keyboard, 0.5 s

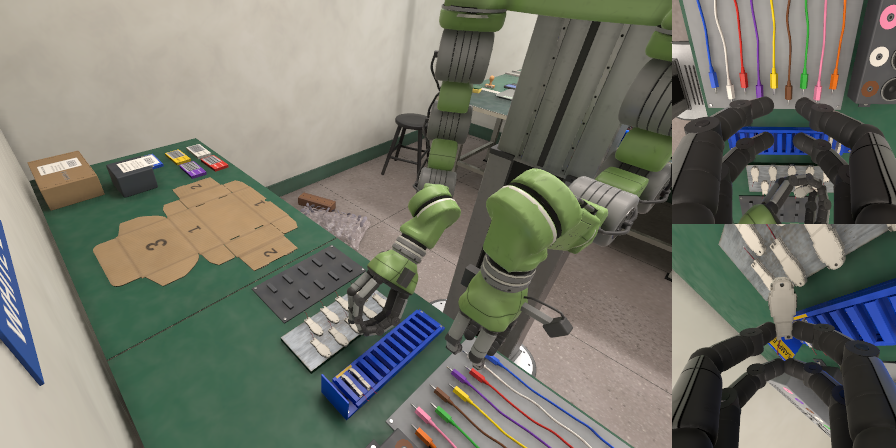R 62 544 434, -51 71 -49, 83 56 -6, 10, tips 18 -12 146, 18 14 146, -18 6 143, -18 -6 143. L 225 473 339, 0 100 0, -75 0 -66, 18, tips 18 17 147, 18 -17 146, -18 -17 146, -18 17 146. Base. Camera 636, 1 59 81, 100 -2 0

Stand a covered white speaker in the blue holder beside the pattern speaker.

R> d49 r4 s19 k4 q23 j38 x10 L> a39 r14 w38 l2
